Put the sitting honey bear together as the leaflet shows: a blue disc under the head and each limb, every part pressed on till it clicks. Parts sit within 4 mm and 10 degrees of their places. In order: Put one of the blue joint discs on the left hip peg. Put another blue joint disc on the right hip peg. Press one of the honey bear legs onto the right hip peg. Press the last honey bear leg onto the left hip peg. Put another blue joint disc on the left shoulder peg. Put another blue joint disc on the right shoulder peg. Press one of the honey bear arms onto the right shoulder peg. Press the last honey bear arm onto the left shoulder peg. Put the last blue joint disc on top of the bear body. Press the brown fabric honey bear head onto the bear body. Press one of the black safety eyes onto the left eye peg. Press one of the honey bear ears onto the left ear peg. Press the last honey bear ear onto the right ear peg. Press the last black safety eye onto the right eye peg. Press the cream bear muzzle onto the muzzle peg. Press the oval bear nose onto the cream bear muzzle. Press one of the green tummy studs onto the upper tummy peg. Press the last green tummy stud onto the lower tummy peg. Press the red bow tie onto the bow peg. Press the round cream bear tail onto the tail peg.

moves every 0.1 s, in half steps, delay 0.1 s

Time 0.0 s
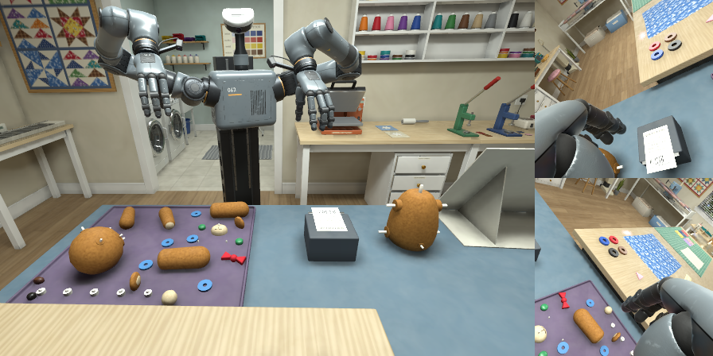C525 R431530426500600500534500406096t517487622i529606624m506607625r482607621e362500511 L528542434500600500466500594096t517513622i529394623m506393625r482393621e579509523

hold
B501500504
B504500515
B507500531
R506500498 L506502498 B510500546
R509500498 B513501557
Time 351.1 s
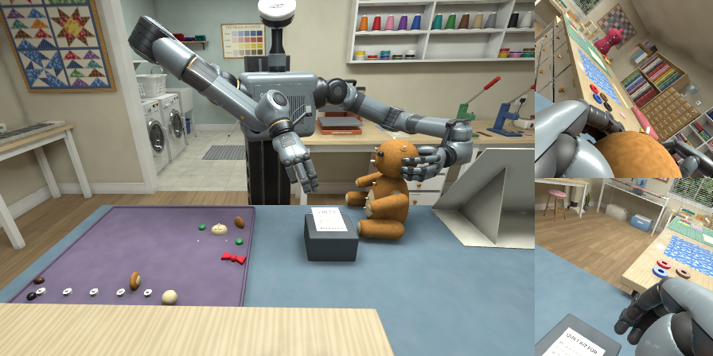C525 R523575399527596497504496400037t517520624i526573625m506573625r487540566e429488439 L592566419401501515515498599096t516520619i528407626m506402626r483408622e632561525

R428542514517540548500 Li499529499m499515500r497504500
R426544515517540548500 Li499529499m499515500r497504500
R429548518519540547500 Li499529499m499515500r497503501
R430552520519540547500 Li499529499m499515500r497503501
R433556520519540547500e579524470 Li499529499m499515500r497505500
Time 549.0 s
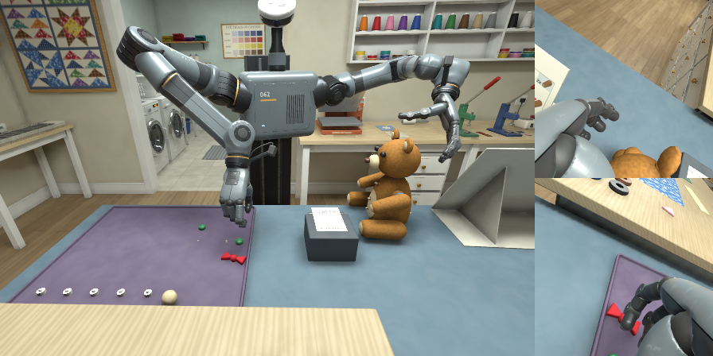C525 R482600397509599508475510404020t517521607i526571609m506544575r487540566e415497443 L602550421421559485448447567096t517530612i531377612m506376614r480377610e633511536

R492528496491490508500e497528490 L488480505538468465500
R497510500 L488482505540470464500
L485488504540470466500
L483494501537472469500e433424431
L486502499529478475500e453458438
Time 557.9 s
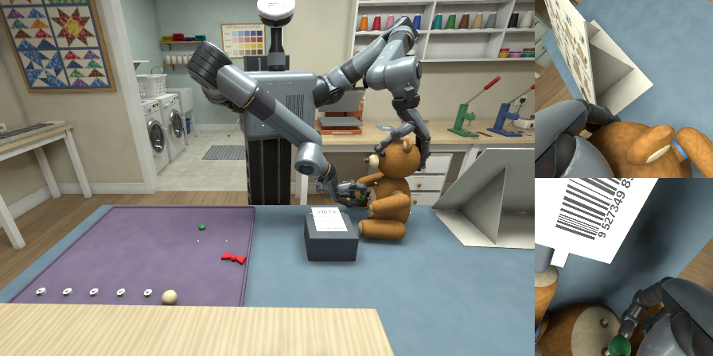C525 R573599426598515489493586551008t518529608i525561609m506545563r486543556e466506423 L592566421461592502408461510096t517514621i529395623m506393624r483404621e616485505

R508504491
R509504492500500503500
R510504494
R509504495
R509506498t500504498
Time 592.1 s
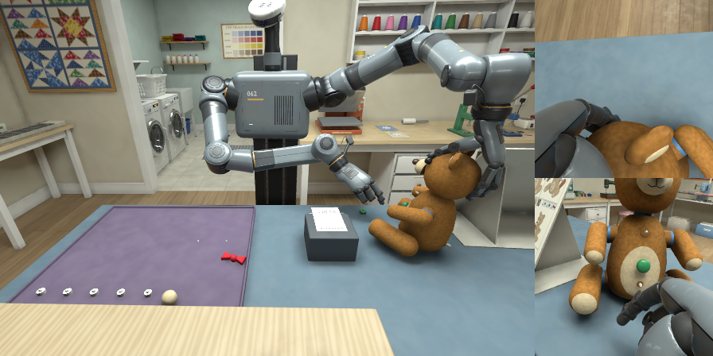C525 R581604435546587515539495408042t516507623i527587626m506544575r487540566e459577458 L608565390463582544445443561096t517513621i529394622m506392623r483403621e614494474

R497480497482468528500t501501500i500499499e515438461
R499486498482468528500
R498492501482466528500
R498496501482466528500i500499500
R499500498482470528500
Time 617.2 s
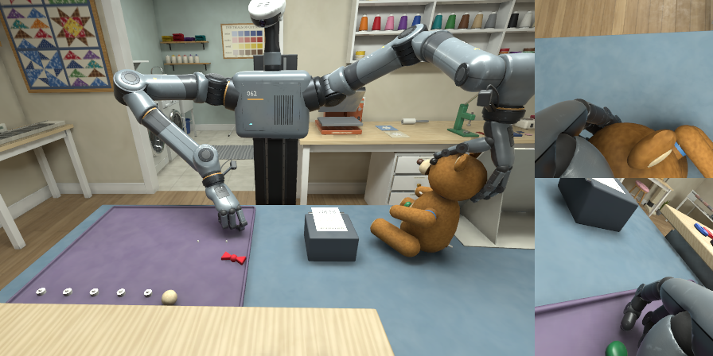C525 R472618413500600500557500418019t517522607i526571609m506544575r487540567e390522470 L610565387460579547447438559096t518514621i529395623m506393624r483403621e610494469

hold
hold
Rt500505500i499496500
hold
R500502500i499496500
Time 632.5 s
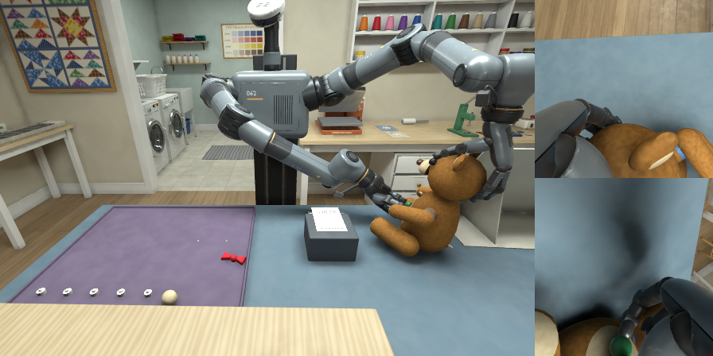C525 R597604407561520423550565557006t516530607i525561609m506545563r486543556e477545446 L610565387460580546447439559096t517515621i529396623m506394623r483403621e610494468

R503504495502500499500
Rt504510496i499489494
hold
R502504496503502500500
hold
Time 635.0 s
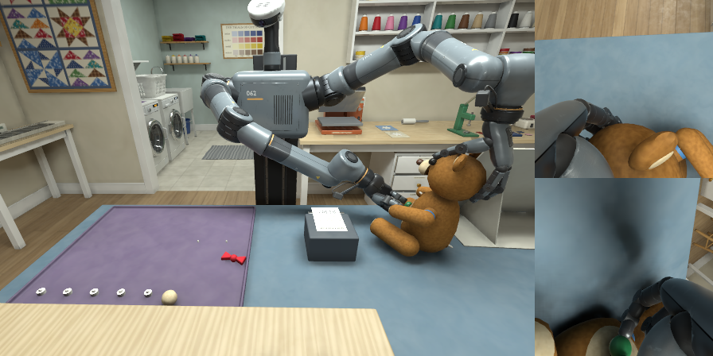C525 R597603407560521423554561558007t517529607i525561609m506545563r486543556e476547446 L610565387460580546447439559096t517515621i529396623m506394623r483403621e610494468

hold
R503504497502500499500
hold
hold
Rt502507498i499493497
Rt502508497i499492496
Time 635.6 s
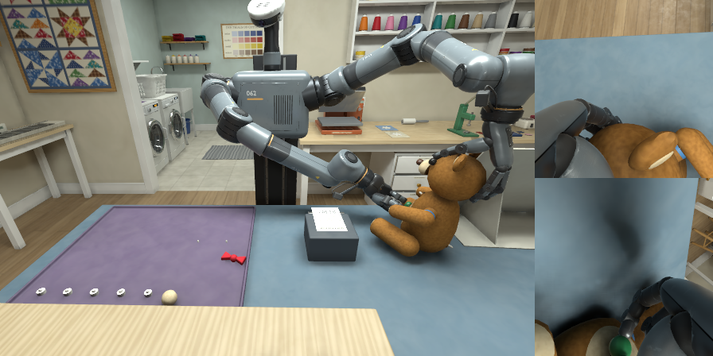C525 R597603407560522423554560559007t517529607i525561609m506545563r486543556e475547446 L610565387460579546447439559096t517515621i529396623m506394623r483403621e610494468

Rt502505499i500495498
R505504493
R506504492
R508506491t502506498
R502504496t502508498i500493497m500500501
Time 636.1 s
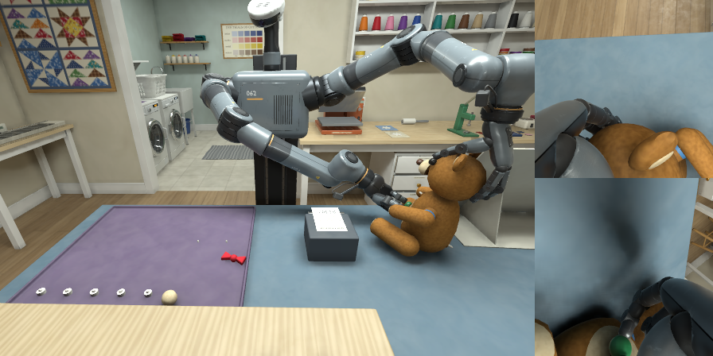C525 R597604407560522423554560559008t517529607i525561609m506545563r486543556e476547446 L610565387460580546447439559096t517515621i529396623m506394623r483403621e610494468

Rt502508497
hold
hold
Rt502508498
hold
Rt502509497i499491495
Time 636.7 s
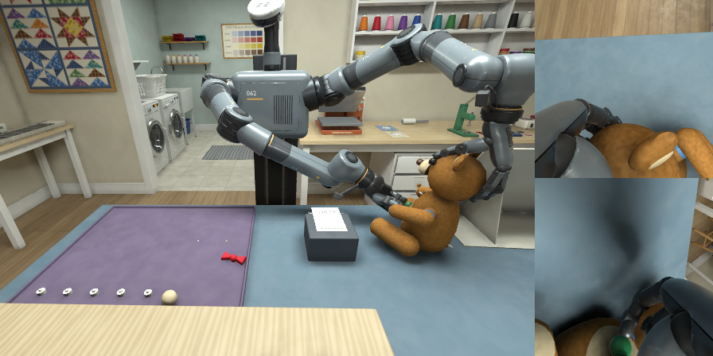C525 R597604407560522423554560559007t517529607i525561609m506545564r486543556e476547446 L610565387460580546447439559096t517515621i529396623m506394623r483403621e610494468

R508506491t503514494i499487492
R513506484t502511496i499489494
R514508480
R514508480t503513496i499488494
Rt504515495i499486493
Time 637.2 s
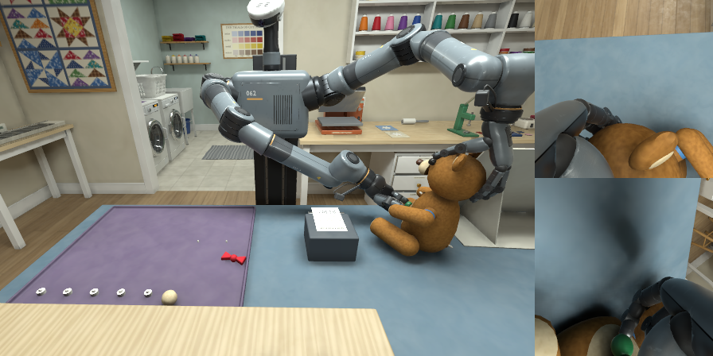C525 R598604406560522423554560559006t516530606i525560607m506545564r486543556e477547446 L610565387460580546447440560096t517515621i529396623m506393623r483403621e610494468

Rt503517494i499484492 L504522499
R509506482t504519493i499483491
R510506481t504519493i499482490 L503524500
hold
hold
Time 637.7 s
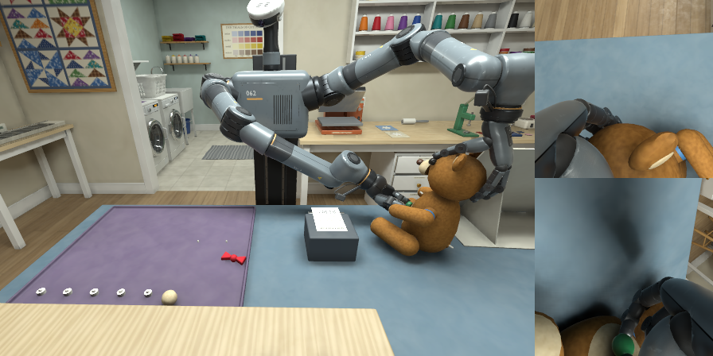C525 R599604406560522423554560559005t516531605i525560607m506545564r486543556e478547447 L610565387461580545447440560096t517514621i529396623m506393623r483403621e610494468

R499504496
R493502498
R497502497
L504522502
L503520503
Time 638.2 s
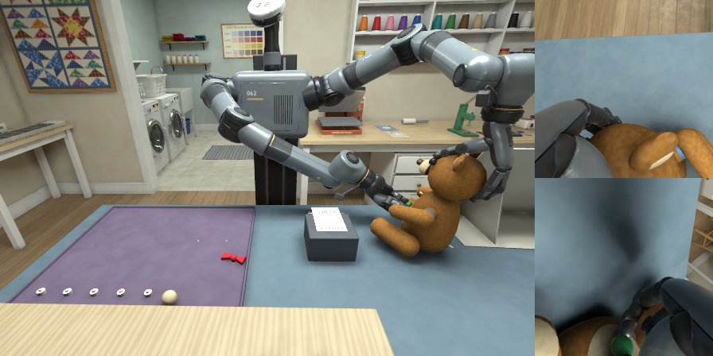C525 R598604406560522423554560559005t515531606i525560608m506545564r486543556e476547446 L610565387460580546447439559096t517515621i529396623m506394623r483403621e610494468

L503518503
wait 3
Rt502510496i499490495
Rt500501500i500499500
Rt500499500i500501500
Rt500498500i500501500
Ri500501499
Rt500497500i500502499
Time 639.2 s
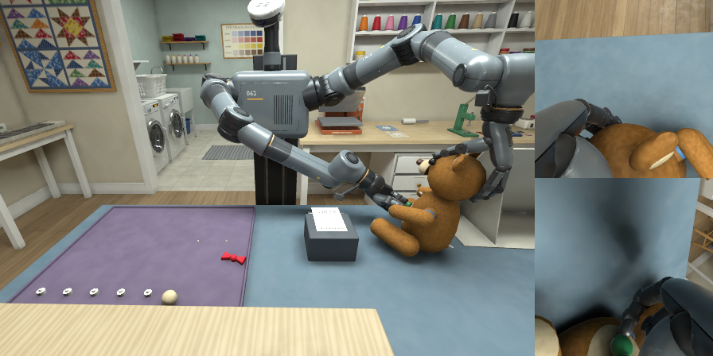C525 R597604406560522423554560559008t515529607i525563609m506545564r486543556e476547446 L610565387460580546447439559096t517515621i529396623m506393623r483403621e610494468

Rt501493501i501507500m500499504r500499504
Rt502493501i501507500m500499507r500498506
Rt502496500i501504500m500499507r500498507
Rt501500500m500500506r500499505
R494500508m500500504r500500504
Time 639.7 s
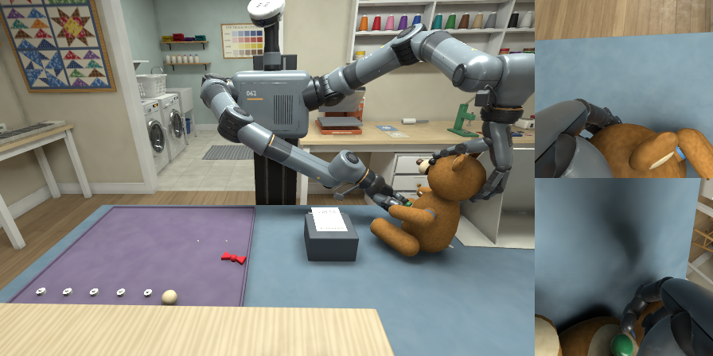C525 R598604406560522423554560559018t517522607i526570609m506543571r487540563e476547446 L610565387460580546447439559096t517515621i529396623m506394623r483403621e610494468

R476490528m500500503
R451472539495490507500t500501500r500500502
R427448538489476518500
R411438525482462526500
R403442509479452531500
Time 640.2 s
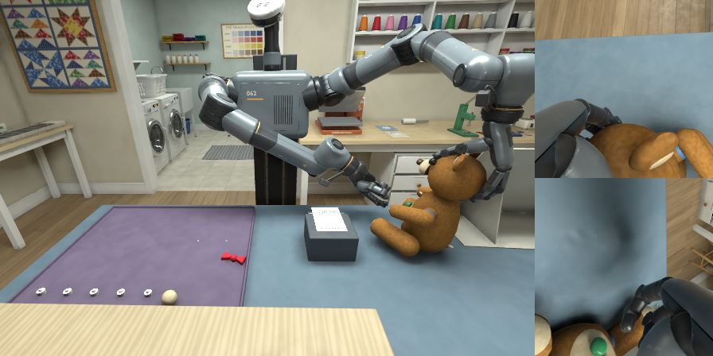C525 R585595416567522429542568561017t517523607i526570609m506543574r487540567e465536440 L610565387460580546447439559096t517515621i529396623m506394623r483403621e610494468

R400452493477448535500
R401462479476448536500
R403468469476448536500
R402472465477448538500
R404478461477448538500
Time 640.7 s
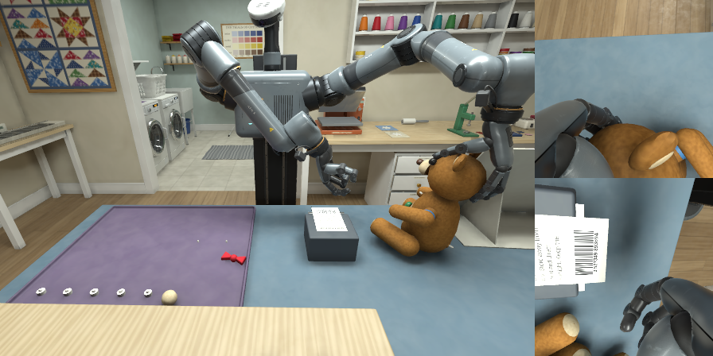C525 R558584415586534461489586550017t517523607i526570609m506543574r487540567e457492446 L610565387460580546447439559096t517515621i529396623m506394623r483403621e610494468

R406482457477448538500
R407486456477448538500
R410490453476446536500
R413494453476446536500
R412498452476448536500e486494502
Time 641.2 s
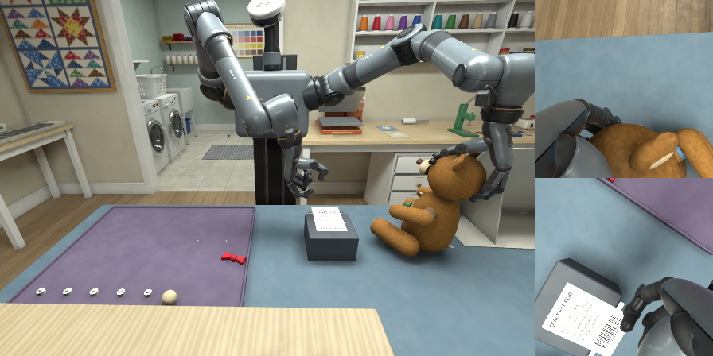C525 R534580407583555491447583517017t517523607i526570609m506543574r487540567e458477456 L610565387460580546447439559096t517515621i529396623m506394623r483403621e610494468

R413502450476448536500e469506492
R415506449474448538500e467512489
R416510448474448538500e468514487
R419514448474448538500e468516487
R423520450474448538500e470520486
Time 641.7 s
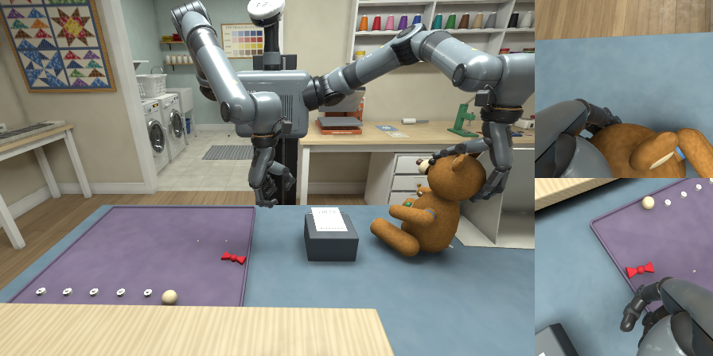C525 R506582395556582512426556462017t517523607i526570609m506543574r487540567e450478455 L610565387460580546447439559096t517515621i529396623m506394623r483403621e610494468

R425524451477448538500e470522486
R427532451476448536500e470526486
R430542455474448538500e471528485
R437554459476448536500e477534483
R446568462474448535500e486542478
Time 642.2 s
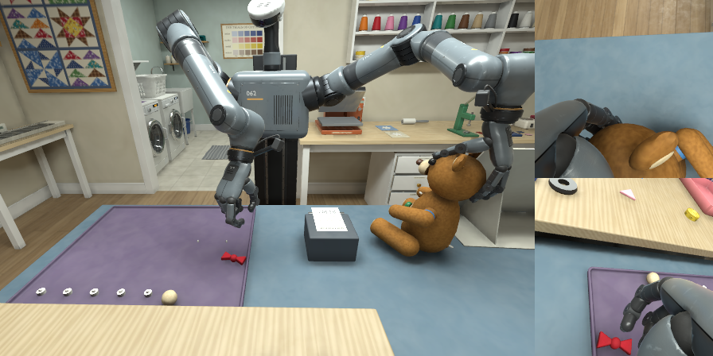C525 R484591384520598510444520420017t517523607i526570609m506543574r487540567e441485451 L610565387460580546447439559096t517515621i529396623m506393623r483403621e610494469

R460574471478458529500e489548475
R479568481487474519500e488550476
R491548489493488511500e490542482
R499522493
hold
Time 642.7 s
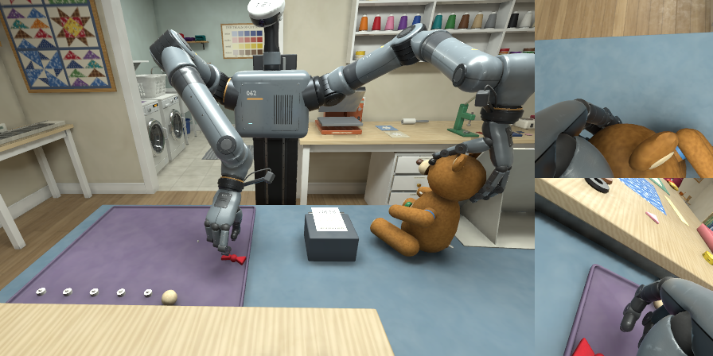C525 R476607379500600500466500406017t517523607i526570609m506543574r487540567e437497445 L610565387460580546447439559096t517515621i529396623m506394623r483403621e610494468

hold
hold
hold
hold
R500502497
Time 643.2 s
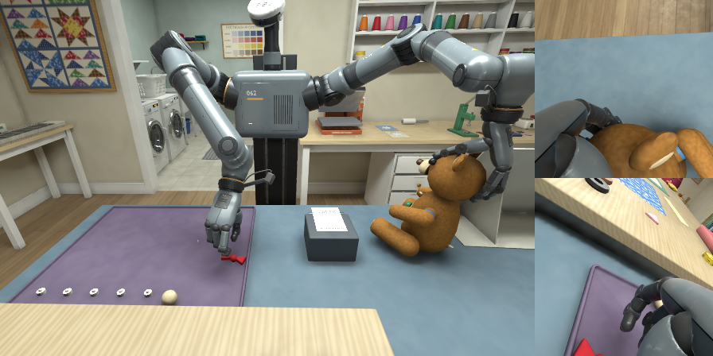C525 R476607379500600500466500406017t517523607i526570609m506543574r487540567e437498445 L610565387460580546447439559096t517515621i529396623m506394623r483403621e610494468

hold
hold
hold
R503520497500498500500
R504540499
R506548498500498500500
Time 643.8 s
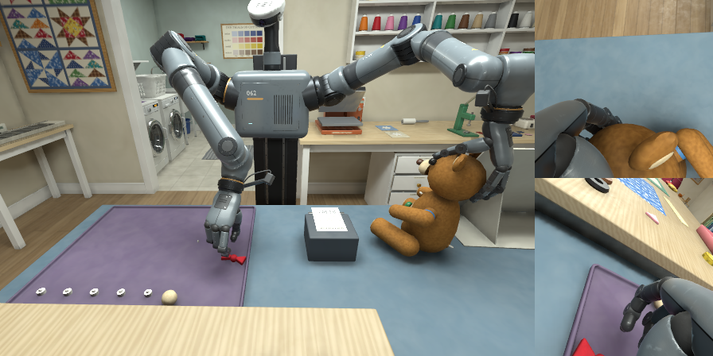C525 R476609379500600500466500406017t517523607i526570609m506543574r487540567e437499445 L610565387460580546447439559096t517515621i529396623m506394623r483403621e610494468

R505544496
R502534496
R502524496 L504520502
hold
R502506499
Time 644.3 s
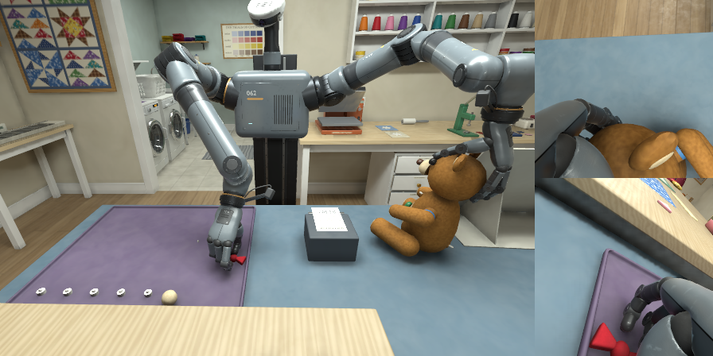C525 R476618379500600500467500406017t517523607i526570609m506543574r487540567e439505442 L610565387460580546447439559096t517515621i529396623m506394623r483403621e610494468

hold
hold
R503502497
hold
R503504497
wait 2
Rt500504500i499496500
hold
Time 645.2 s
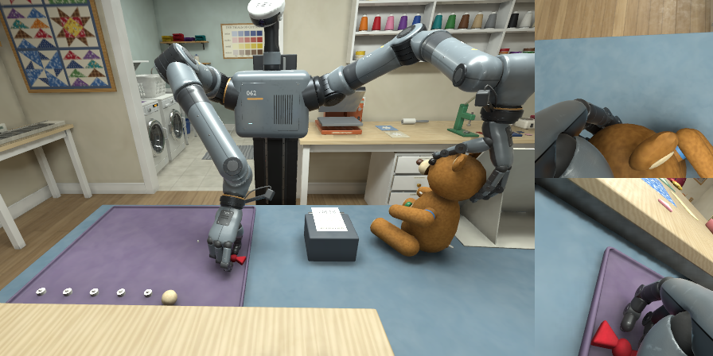C525 R476619379500600500467500406016t517524607i526570609m506543574r487540567e440505442 L610565387460580546447439559096t517515621i529396623m506393623r483403621e610494468

Ri499496500
R502504496i499496500
Rt500502500i499496500
Ri500496500
Rt500503500i500496500
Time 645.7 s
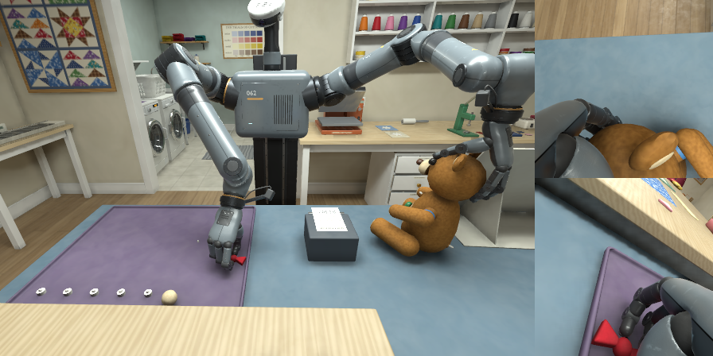C525 R476619379500600500467500406009t517528607i525563609m506543574r487540567e440505442 L610565387460580546447439559096t517515621i529396623m506394623r483403621e610494468

R503506497t500503501i500496501
Rt500503501i500498501
R503504497t501502500i500498499r500500499
Rt501506497i499494496m500500497r500500497
Rt501509496i499491494
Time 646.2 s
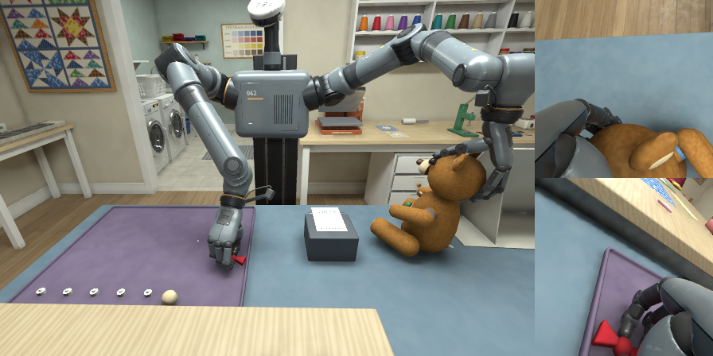C525 R476619379500600499467499406005t517530608i525560609m506543574r487540567e440505442 L610565387460580546447440559096t517515621i529396623m506394623r483403621e610494468

R502504496m500500497r500500497
Rt502509497i499490496m500500497r500500497
Rm500500497r500500497
Rm500500497r500500497
Rm500500497r500500497
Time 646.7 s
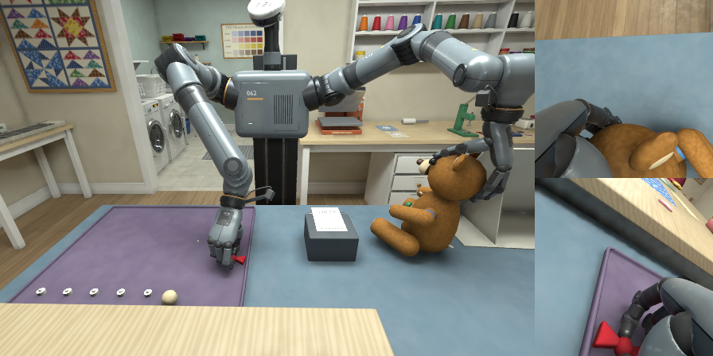C525 R476619379500600500467500406003t516531607i525559608m506543570r487540562e440505442 L610565387460580546447439559096t517515621i529396623m506394623r483403621e610494468

R503506497
Rm500500497r500501498
R503504497
hold
Rm500501498r500501499
hold
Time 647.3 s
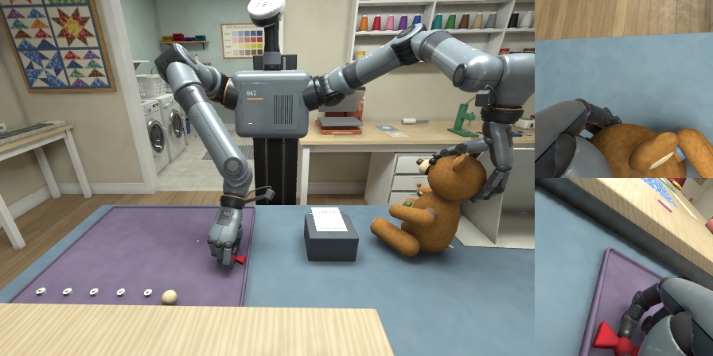C525 R476619379500600499467499406003t516531607i525559609m506544565r487542558e440505442 L610565387460580546447439559096t517515621i529396623m506394623r483403621e610494468

hold
R500476497
R490454498503496500500
R455462496502484499500e430478523
R426488500502476499500e413492527
R441518498500492500500e452508512
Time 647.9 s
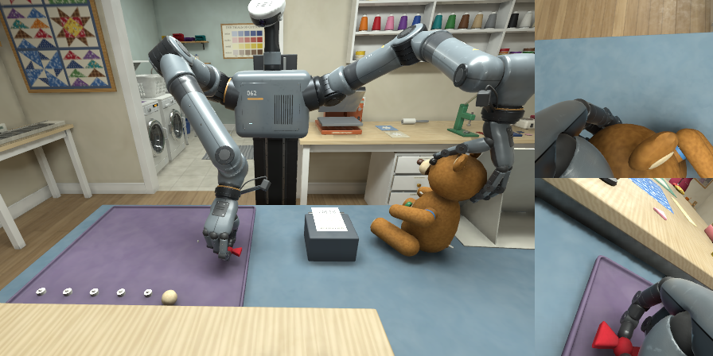C525 R472612379500600500472500404004t516531607i525559609m506545563r487542557e432501445 L610565387460579546447439559096t517515621i529396623m506394623r483403621e610494468

R477534498500512500500
R500536497498514501500
R507526496500508503500
R503516497
hold
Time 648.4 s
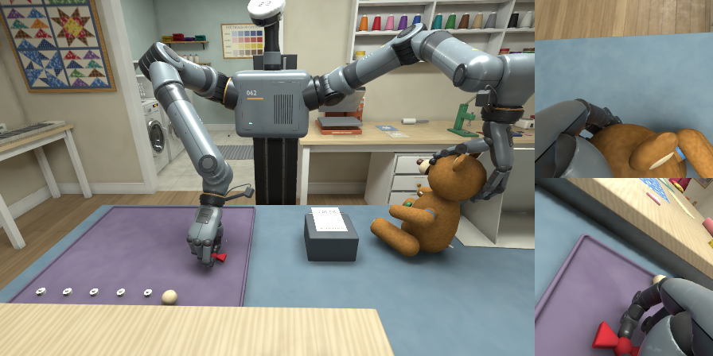C525 R464618379500600499471500404004t516531607i525558609m506545563r487542557e428505445 L610565387460580546447439559096t517515621i529396623m506394623r483403621e610494468

hold
hold
hold
Rt502507497i499493496
Rt501502499i500497499
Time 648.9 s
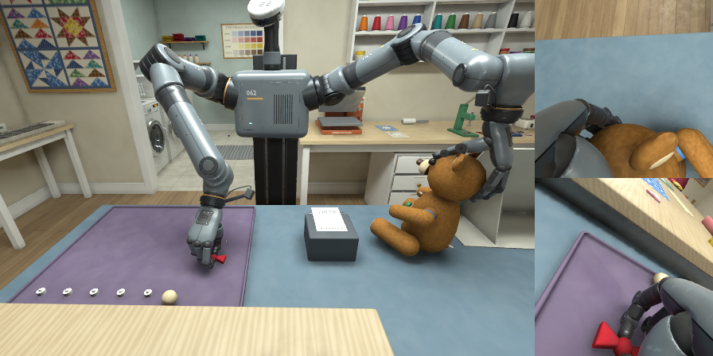C525 R464619379500600500470500405004t516531607i525558609m506545563r487542557e428505444 L610565387460580546447439559096t517515621i529396623m506393623r483403621e610494468

Rt500499500i500501500
Rt500499500
Rt500498500i500502500
Rt500498500i500502500
Rt501494500i501507500m500500502r500499501
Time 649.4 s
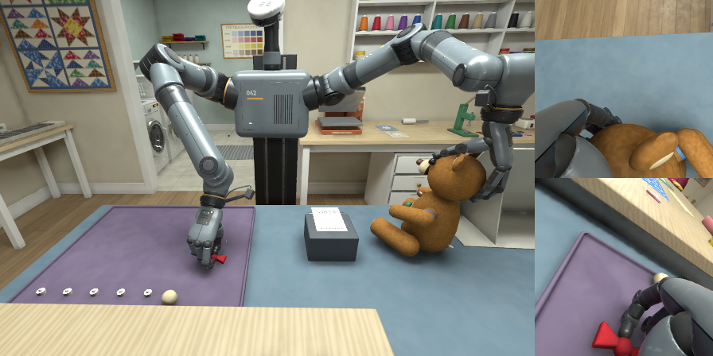C525 R464619380500600500470500405007t516529607i525560609m506545563r487542557e428505444 L610565387460580546447439559096t517515621i529396623m506393623r483403621e610494468

Rt501493501i501511500m500500506r500499505
Ri501511500r500499505
Rm500500506r500499506
Ri500501500m500500505r500499505
Rt501499500i500497500m500499505
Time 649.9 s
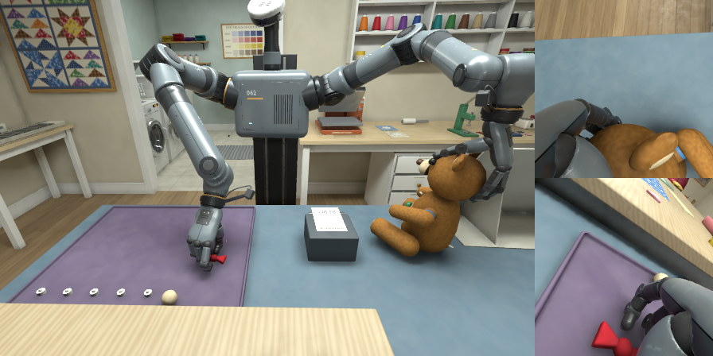C525 R464619379500600500470500405019t517522608i526572609m506544570r487541563e428505444 L610565387460580546447439559096t517515621i529396623m506394623r483403621e610494468

Rr500500502
Rm500500502
R503500497t500501500r500500501
R503486497t500504499i500497499m500500499r500500499
R502470496t500508498i499493497m500500497r500500497
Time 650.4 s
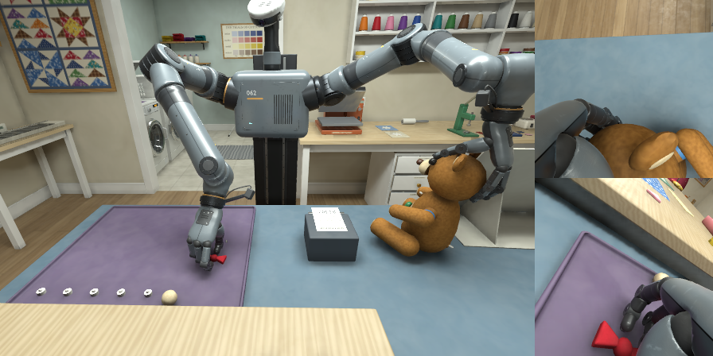C525 R464619380500600500470500405018t518522607i526569609m506544575r487540566e428505445 L610565387460580546447439559096t517515621i529396623m506394623r483403621e610494468

R502466496t500501500i500500501m500500501r500500501
R503470497t500498501i500503501m500500501r500500502
R503484497m500500502r500500502
R502496496
hold
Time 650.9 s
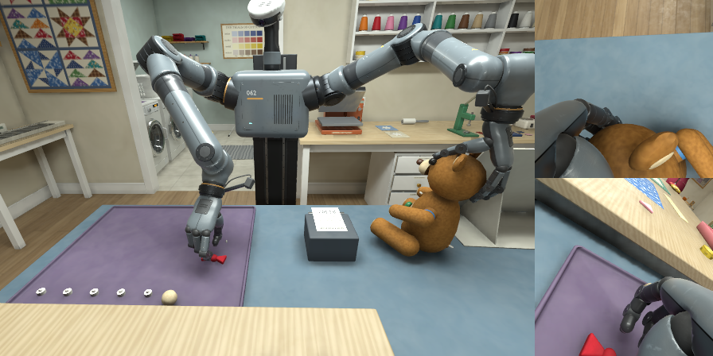C525 R464611380500600500470500405015t518524607i526569609m506544575r487540567e426500447 L610565387460580546447439559096t517515621i529396623m506394623r483403621e610494468

hold
Ri500500501
Rt500498504i500504506
Rt499488512i501515514
Rt499475515i502527514
Rt500468510i503529508
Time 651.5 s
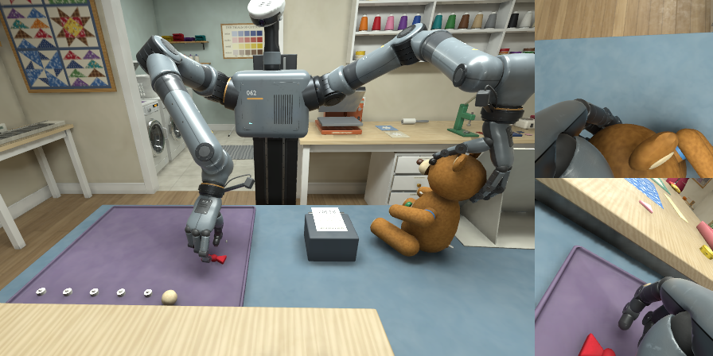C525 R464611379500600500470500405028t517517616i527580620m506544575r487540567e426500447 L610565387460580546447439559096t517515621i529396623m506394623r483403621e610494468

hold
hold
Rt500495499i500502500
hold
hold
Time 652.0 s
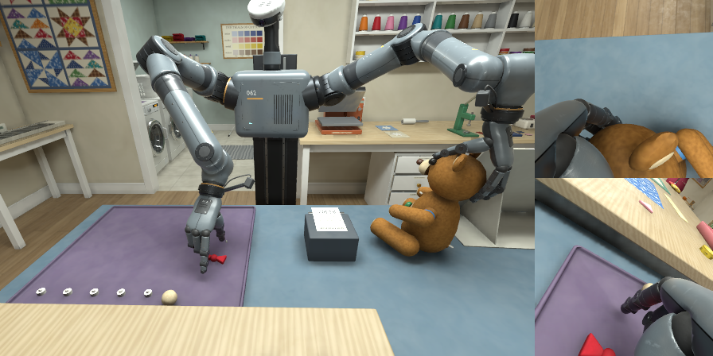C525 R464611379500600500470500405070t517488622i529604624m506544575r487540567e426500447 L610565387460580546447439559096t517515621i529396623m506394623r483403621e610494468

hold
R503492497500514500500t500508502i499491501
R503482497500530500500t500513502
R503478497500544500500t500513502i499492501
R504478499502556499500i499494500
